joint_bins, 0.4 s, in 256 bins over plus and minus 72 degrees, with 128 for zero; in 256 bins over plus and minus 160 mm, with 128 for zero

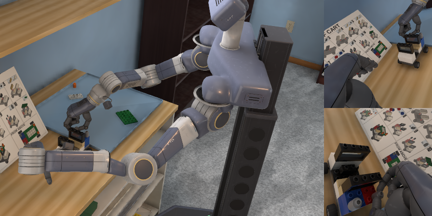R joints 19 54 -71 89 28 -71 39, 552 14 81, 7 4 -100, 93 36 8, 4, tips 17 33 106, 18 59 109, 6 45 62, -10 43 56, -22 42 51. L joints 42 73 -38 33 90 -101 -67, 583 337 170, -11 -34 -94, -50 83 -24, 96, tips 15 12 123, 21 -106 124, 4 -106 125, -13 -107 122, -28 -104 102. Torso joints 488. Base. Camera 258 1388 1098, -1 -85 -53, -99 -5 11

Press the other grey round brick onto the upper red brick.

128 128 128 128 128 128 128 10 127 122 131 127 137 132 128 128 128 128 128 128 128 128 128 128 128 128 128 128 128 128 255 128 128 128 128 128 128 128 128 128 128 128 128 128 128 128 128 128 128 128
